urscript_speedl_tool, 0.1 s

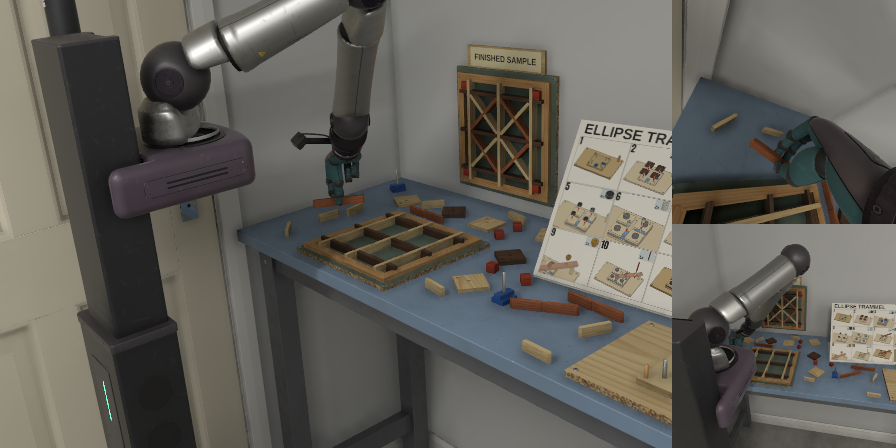R -40 548 1633, -1 100 6, -19 -6 98, 2, tips 15 38 124, 24 55 125, 6 54 126, -10 41 57, -22 41 51. Base. Camera 1508, -3 35 94, 100 8 0

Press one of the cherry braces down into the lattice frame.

speedl(in_tool([-0.196, -0.122, -0.001, 0.01, -0.03, 0.64]), a=5)
rq_move(255)
set_thumb([0.000, 0.000, 0.000])
set_index([0.000, 0.000, 0.000])
set_middle([0.000, 0.000, 0.000])
set_ring([0.000, 0.000, 0.000])
set_little([0.000, 0.000, 0.000])
set_base([0.000, 0.000, 0.00])
